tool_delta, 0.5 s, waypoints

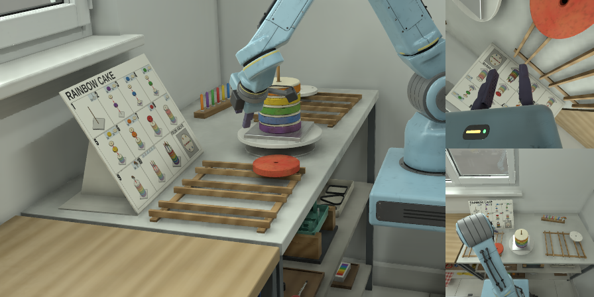R 30 429 1486, -17 85 50, 32 53 -79, 37. Base. Camera 570, -2 31 95, 100 5 0

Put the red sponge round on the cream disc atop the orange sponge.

R495630514536542544500 B500500500
